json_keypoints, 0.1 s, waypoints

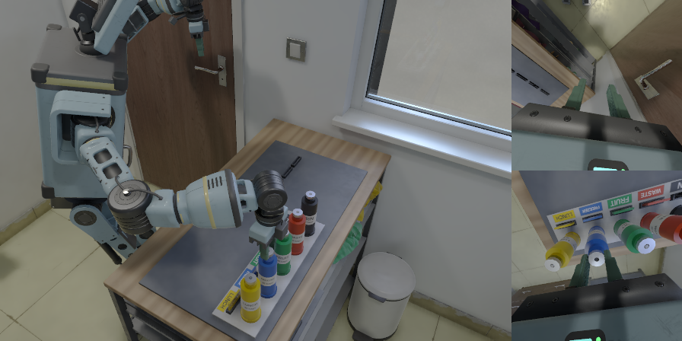R 437 -622 192, 0 0 -100, 70 71 0, 27. L 404 267 358, 8 -1 -100, 17 99 0, 39. Base. Camera 242 -1277 1025, 18 75 -64, 97 -24 0
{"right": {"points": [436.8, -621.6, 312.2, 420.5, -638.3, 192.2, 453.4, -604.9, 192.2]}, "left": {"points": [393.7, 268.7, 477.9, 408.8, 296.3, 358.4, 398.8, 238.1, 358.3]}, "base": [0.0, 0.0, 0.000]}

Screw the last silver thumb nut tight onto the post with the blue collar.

{"right": {"points": [436.8, -621.6, 305.8, 421.1, -631.4, 185.8, 452.5, -612.1, 185.8]}, "left": {"points": [393.6, 268.9, 477.3, 408.7, 296.4, 357.8, 398.7, 238.3, 357.7]}, "base": [0.4, 0.1, 0.000]}
